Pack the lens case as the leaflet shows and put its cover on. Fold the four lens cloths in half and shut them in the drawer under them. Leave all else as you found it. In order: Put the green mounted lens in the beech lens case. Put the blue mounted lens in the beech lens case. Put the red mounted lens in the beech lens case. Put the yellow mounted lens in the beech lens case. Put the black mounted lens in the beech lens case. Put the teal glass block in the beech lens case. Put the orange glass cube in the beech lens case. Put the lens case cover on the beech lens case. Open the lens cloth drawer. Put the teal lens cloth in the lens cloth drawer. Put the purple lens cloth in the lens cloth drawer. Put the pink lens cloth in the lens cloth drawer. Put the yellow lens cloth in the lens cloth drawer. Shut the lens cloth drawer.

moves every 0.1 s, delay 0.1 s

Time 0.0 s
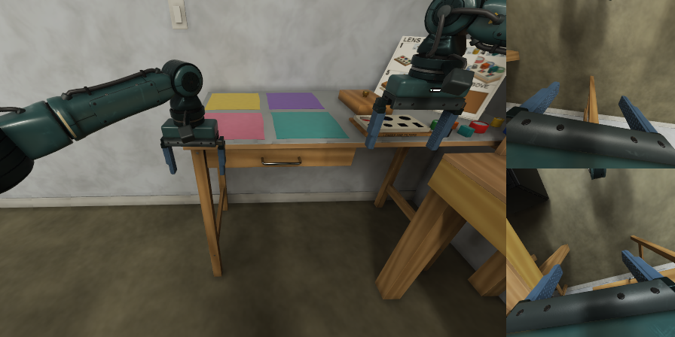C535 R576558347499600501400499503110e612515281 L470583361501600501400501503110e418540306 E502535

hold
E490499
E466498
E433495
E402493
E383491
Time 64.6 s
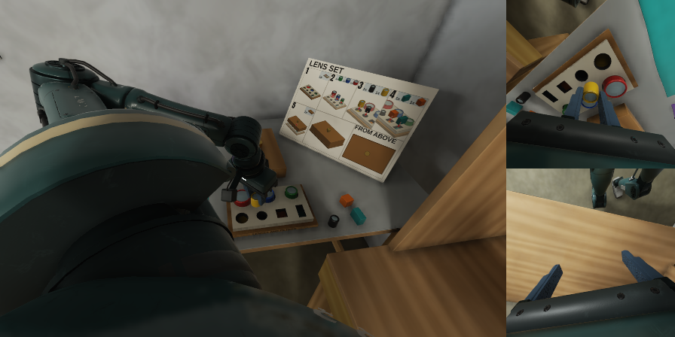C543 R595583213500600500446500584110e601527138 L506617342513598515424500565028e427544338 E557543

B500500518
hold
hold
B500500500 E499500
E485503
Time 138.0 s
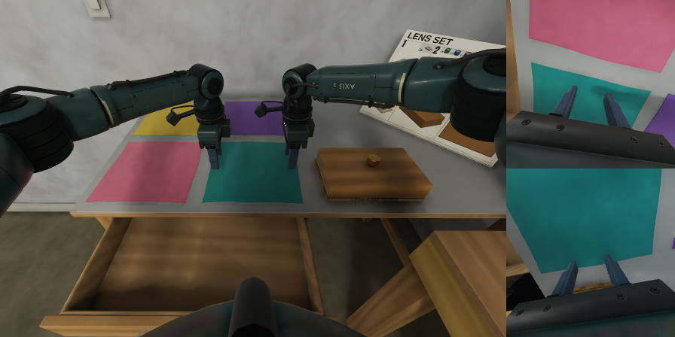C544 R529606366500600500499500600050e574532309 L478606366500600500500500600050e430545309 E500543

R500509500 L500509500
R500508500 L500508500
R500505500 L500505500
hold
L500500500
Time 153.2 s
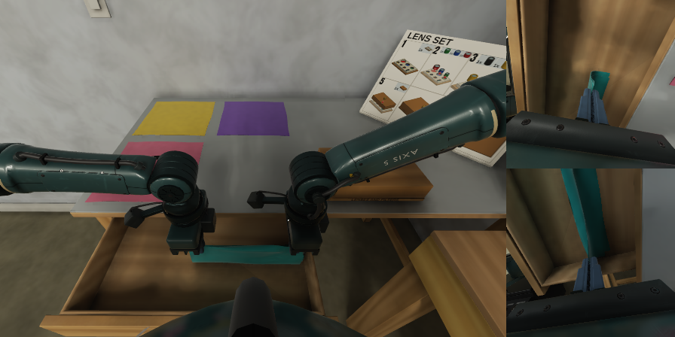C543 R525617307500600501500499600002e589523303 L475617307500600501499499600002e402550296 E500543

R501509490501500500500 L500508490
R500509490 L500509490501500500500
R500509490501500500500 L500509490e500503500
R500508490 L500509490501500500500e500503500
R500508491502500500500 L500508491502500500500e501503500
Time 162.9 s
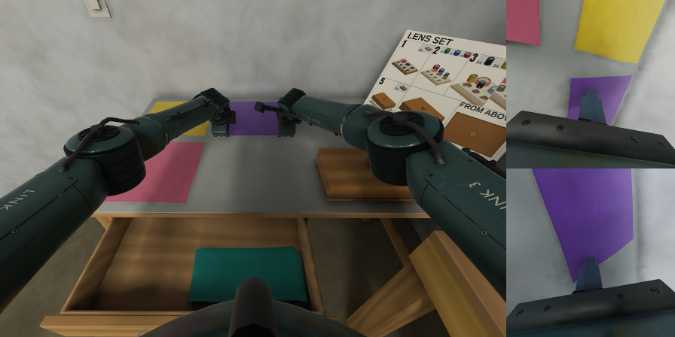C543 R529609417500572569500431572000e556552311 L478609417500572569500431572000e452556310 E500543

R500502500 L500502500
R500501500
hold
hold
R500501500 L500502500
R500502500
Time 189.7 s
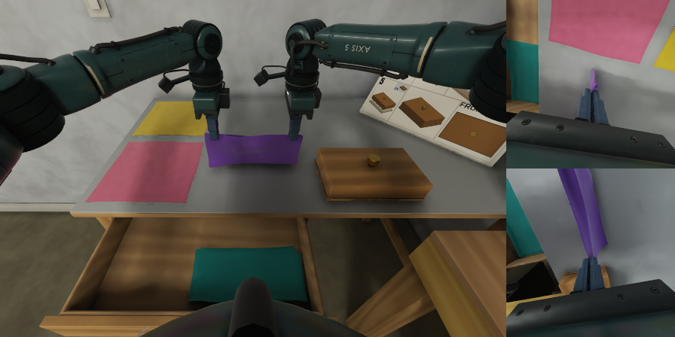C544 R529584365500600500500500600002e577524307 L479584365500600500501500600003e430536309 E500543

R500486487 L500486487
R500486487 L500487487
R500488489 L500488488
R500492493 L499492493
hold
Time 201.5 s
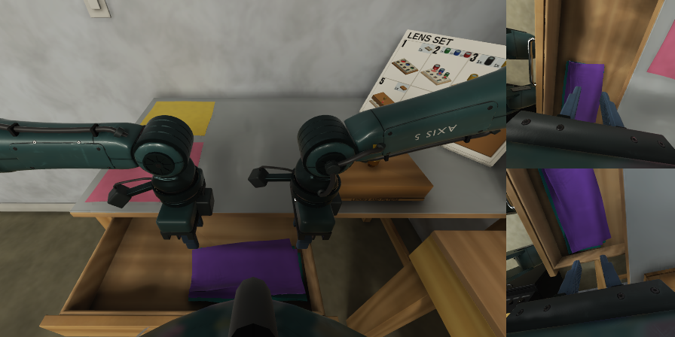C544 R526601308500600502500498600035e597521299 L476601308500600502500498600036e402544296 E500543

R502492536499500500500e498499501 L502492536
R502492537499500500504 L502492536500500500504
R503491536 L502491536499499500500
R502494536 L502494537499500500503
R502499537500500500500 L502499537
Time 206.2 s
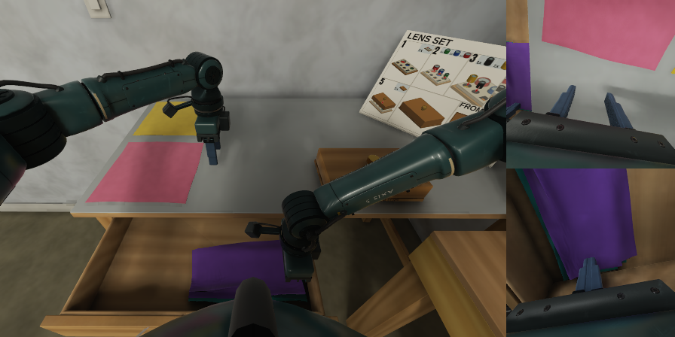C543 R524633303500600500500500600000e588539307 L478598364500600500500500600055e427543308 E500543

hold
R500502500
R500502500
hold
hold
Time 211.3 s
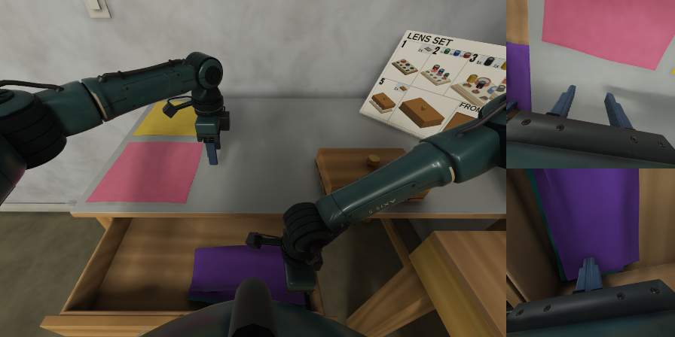C543 R525635298500600500500500600000e588541307 L478598364500600500500500600055e428543308 E500543

hold
R500495500
R500491500
R500489500
R500487501500500500510
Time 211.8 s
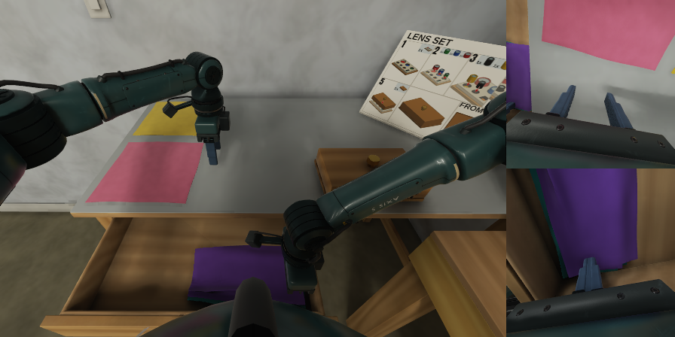C543 R525633297500600500500500600000e588540306 L478598364500600500500500600055e428543308 E500543

R501477504500500500507
R502466508500500500507e509476493
R501462510e509472492
R501462510500500500506
R502462509
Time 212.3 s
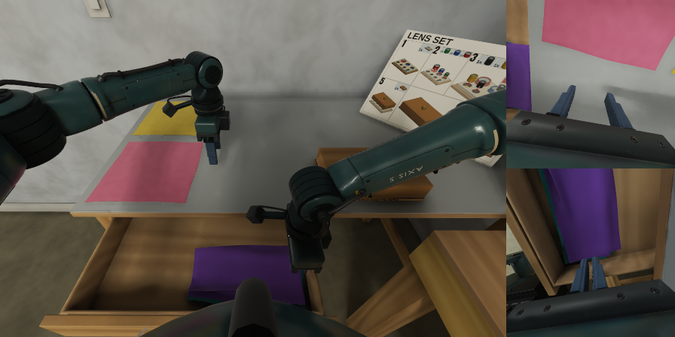C543 R525616301500600500500500600011e592529304 L478598364500600500500500600055e428543308 E500543

R502464511500500500511
R502474522
R503484534500500500513
R504489539
R504490540500500499513
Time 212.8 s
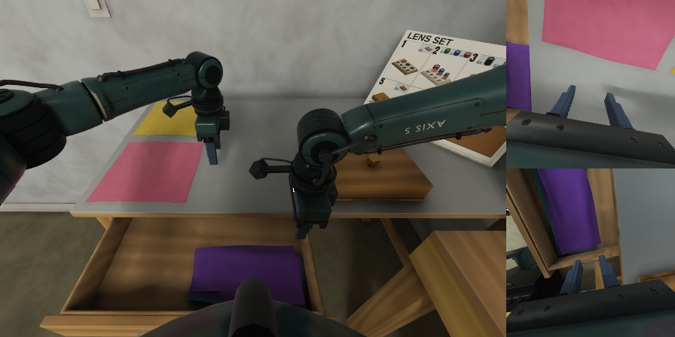C543 R526601313499600500500500600033e597522300 L478598364500600500500500600055e428543308 E500543

R503490539e493498503
R503490539500500500505e492498503
R503495539
R502500539
R501502538
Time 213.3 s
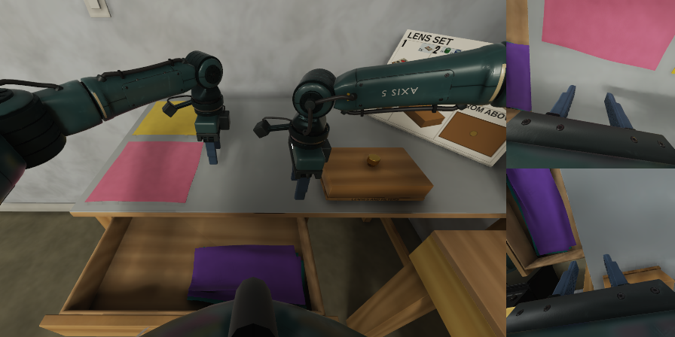C543 R528597335500600499500501600047e593522301 L478598364500600500500500600055e427543308 E500543

R501502537500500500505
R501502537
R501502538501500500503
R501502538
R500502535
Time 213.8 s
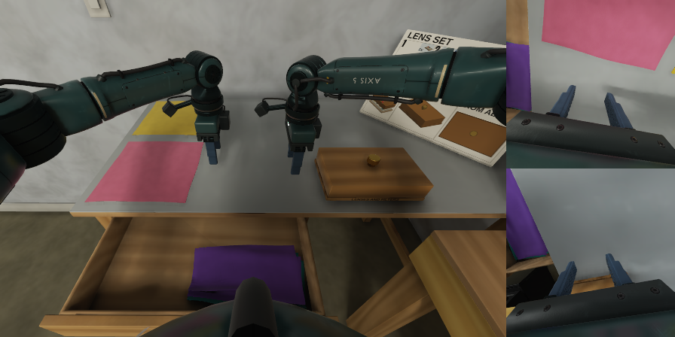C543 R529598356500600499500501600055e585528306 L478598364500600500500500600055e428543308 E500543

R500501521
hold
R501500501
hold
hold
B500502500
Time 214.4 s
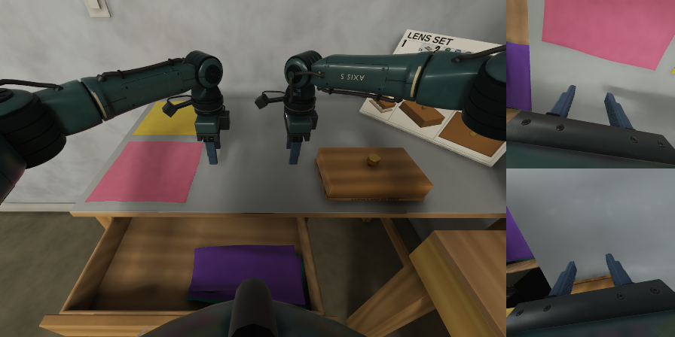C543 R529598364500600500500500600055e579531308 L478598364500600500500500600055e428543308 E500543

B500506500
B500511500
B500515500
B500518500
B500521499
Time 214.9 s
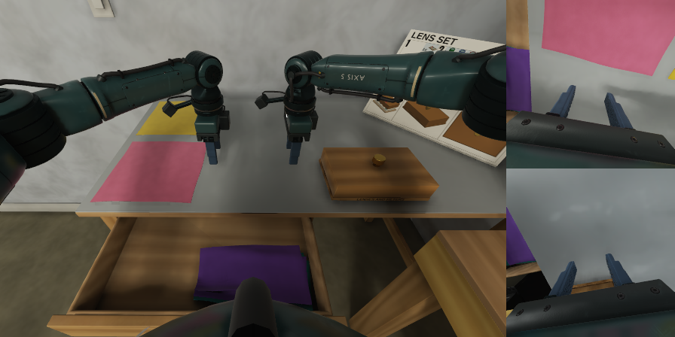C543 R529598364500600500500500600055e579531308 L478598364500600500500500600055e427543308 E500543

B500525499
B499528500
B499530500
B500532500
B500534499
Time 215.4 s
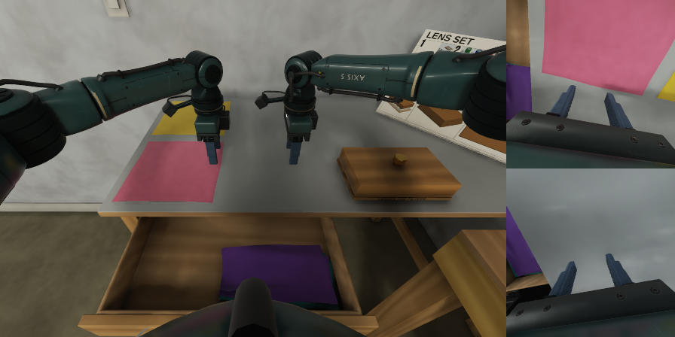C543 R529598364500600500500500600055e579531308 L478598364500600500500500600055e428543308 E500543

B500536499
B500537499
B500537500
B500537500
B500537500
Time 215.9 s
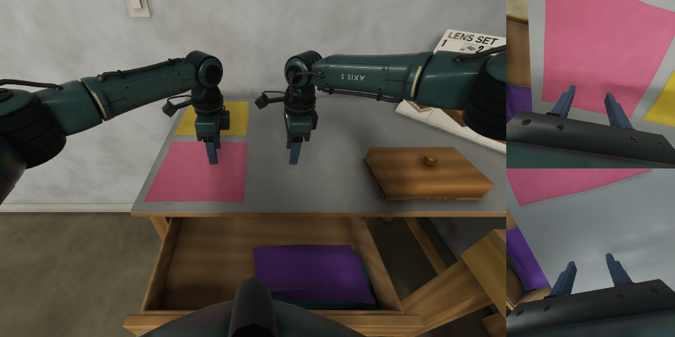C543 R529598364500600500500500600055e579531308 L478598364500600500500500600055e427543308 E500543

B500536499
B500534499
R500500500 B500532500
B500530500
B500528500
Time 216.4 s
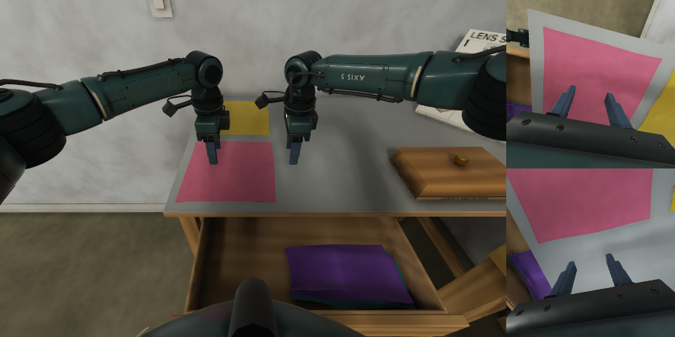C543 R529598364500600500500500600055e579531308 L478598364500600500500500600055e428543308 E500543

B500524499
B500521499
B500517500
B500514500
B500510500
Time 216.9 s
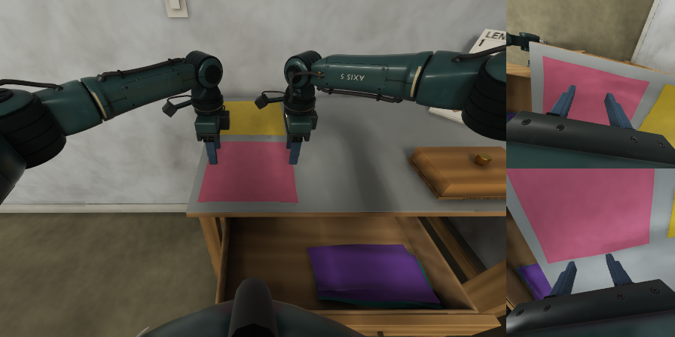C543 R529598364500600500500500600055e579531308 L478598364500600500500500600055e428543308 E500543

B500506500
hold
hold
R501508503 L501508503
R501516507500500500497 L502516507500500500497
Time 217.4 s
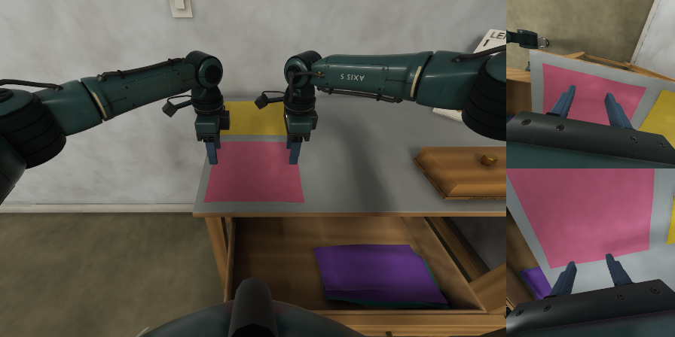C543 R529598364500600500500500600055e579531308 L478598364500600500500500600055e427543308 E500543

R501520508 L503520508500499500500
R502519507500499500500 L503519507
R501514504 L501515504
R500510502500500500500 L500510502
R500508500 L500508500
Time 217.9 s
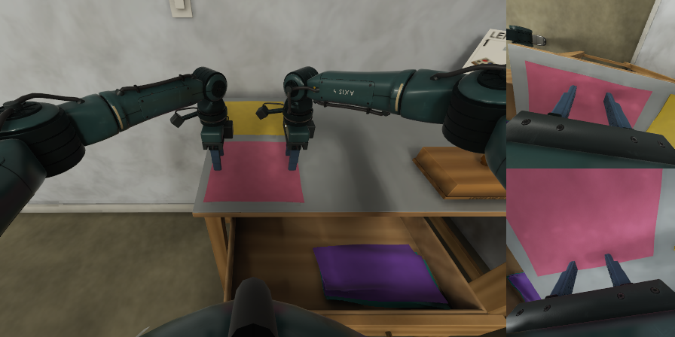C544 R530607367500600500499500600052e576537310 L479607367500600500499500600052e432548309 E500543

R500508500 L500507500
R500506500 L500504500
R500502500
hold
L500500500
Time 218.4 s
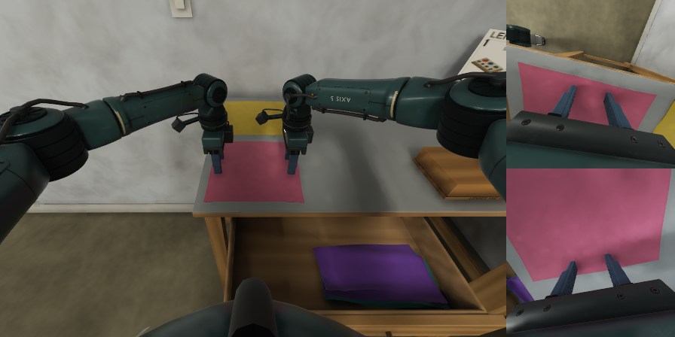C543 R530610367500600500499500600052e575538310 L479610367500600500499500600052e432549309 E500543

hold
R500501500 L500502500
R500502500 L500503500
R500504500 L500503500
R499504500 L500503500
R499503500 L500504500
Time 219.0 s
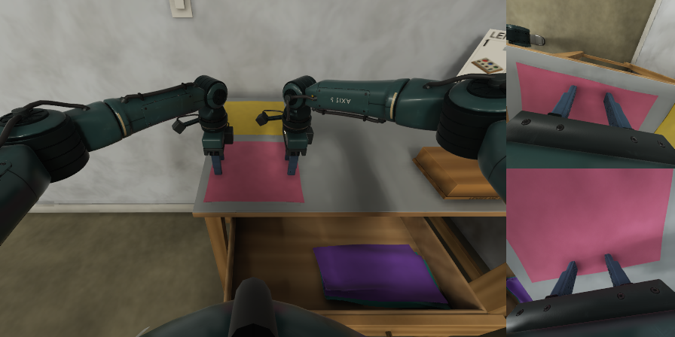C543 R530612367500600500499500600052e575539310 L479611367500600500499500600052e432550309 E500543

R500502500 L500503500
R500502500 L500503500
hold
hold
R500502500500500500494 L500502500500500500494
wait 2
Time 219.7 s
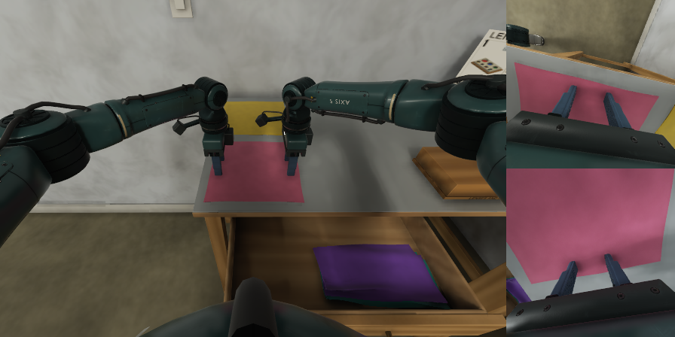C543 R529612368500600501499499600047e575539310 L479612367500600501499499600048e432550309 E500543

hold
R500502500499500500494 L500502500500500500494
hold
hold
hold
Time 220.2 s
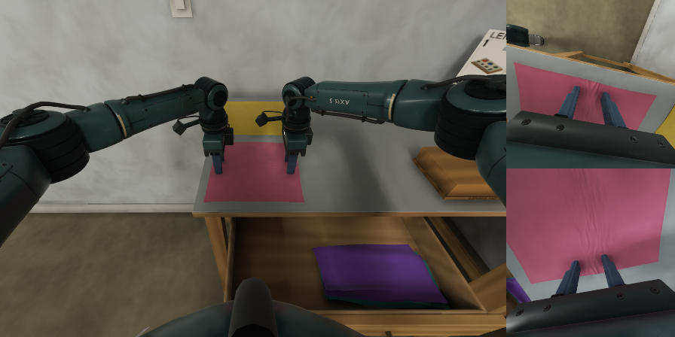C543 R529612368500600500499500600041e575539310 L479612367500600501499499600040e432550309 E500543

R500502500500500500493 L499502500499500500494
hold
hold
hold
R501502499499500500494 L500503500500500500494
hold
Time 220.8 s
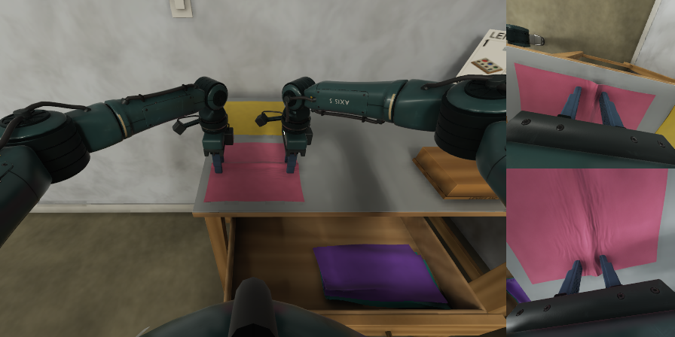C543 R529612368500600501499499600034e575539310 L479612367500600500499500600034e432550309 E500543

L500502499
hold
R500502500500500500494 L500502499500500500494
hold
hold
L500502500499500500500
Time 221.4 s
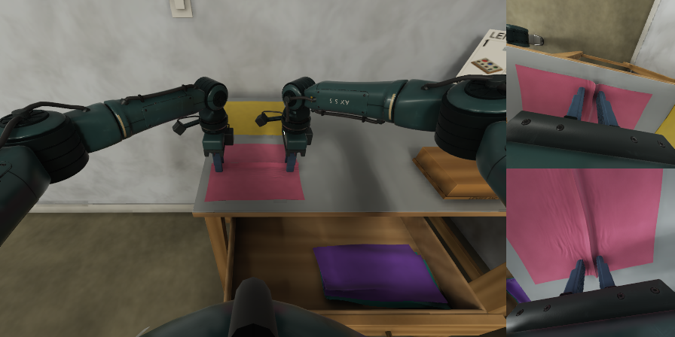C543 R529612368500600501499499600023e575539310 L479612367500600501499499600023e432550309 E500543

R500502499499500500494 L500502500499500500494
hold
hold
hold
R500502500500500500494 L499502500500500500494
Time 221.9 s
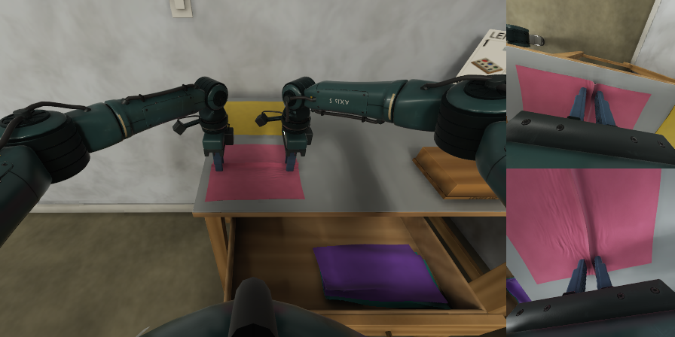C543 R529612368500600500499500600017e575539310 L479612367500600500499500600017e432550309 E500543

hold
hold
hold
R501502499499500500497 L500502500499500500496
R501502499499500500497
R501502499500500500497 L500502499500500500500
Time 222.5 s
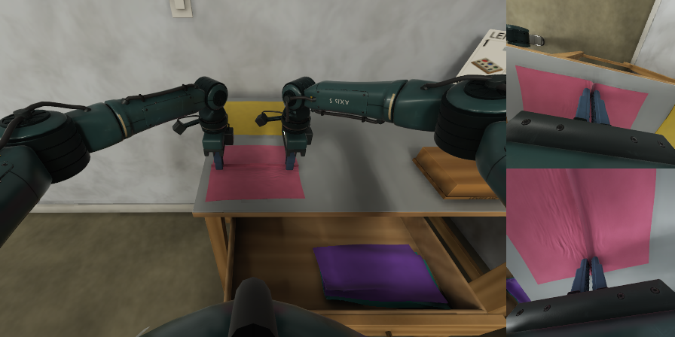C543 R529612368500600500499500600007e575539310 L479612367500600500499500600005e432550309 E500543

hold
R500502499 L500502500500500500495
hold
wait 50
R501499499 L500499499
R501496499 L500496499
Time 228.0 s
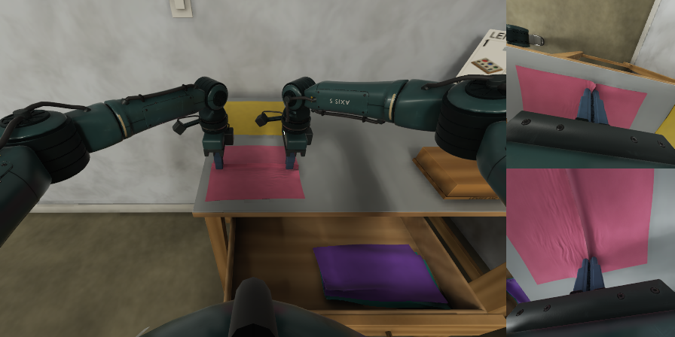C543 R529612368500600501499499600002e575539310 L479612367500600501499499600002e432550309 E500543

R500493500 L500494500
R500492500 L500493500
R500492500 L499493500
R500492500 L500492501
R500488500 L500487501
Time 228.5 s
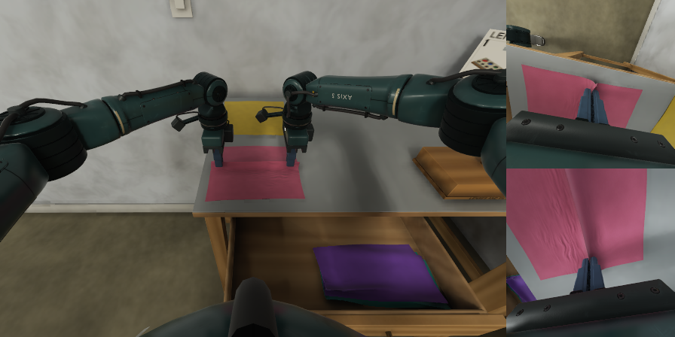C543 R530608367500600500499500600002e576537310 L479609367500600500499500600002e431549309 E500543

R500483500 L500482500e501488502
R500480500 L500480500
R500480500 L500480500
R500480500 L500481500
R500480500 L499480500
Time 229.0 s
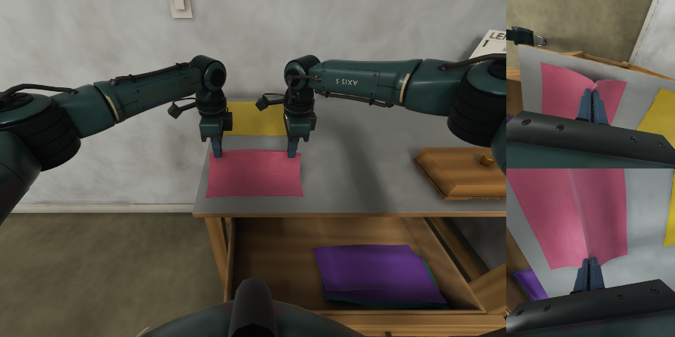C543 R529600367500600500499500600002e576533309 L479600367500600500499500600002e431544309 E500543

R500480500 L500479500
R500480500 L500480500
R501480500 L500480500
R501480500 L500481499
R502482496 L501482496
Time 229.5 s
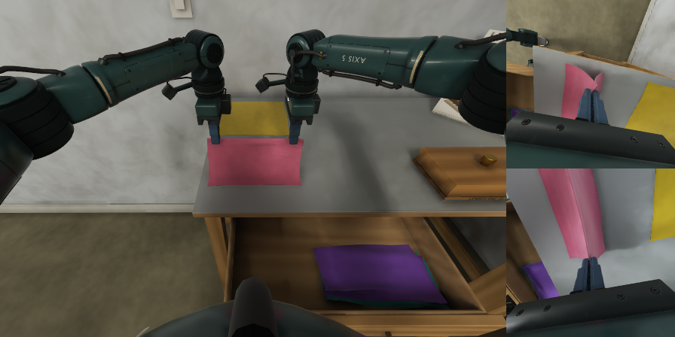C543 R529588367500600500499500600002e576528308 L479588367500600500499500600002e431539309 E500543

R503485491 L503485492
R504485489 L504485489e497490499
R504485490e508488494 L504485489e496489498
R504485490 L503485489
R503486491 L503487490
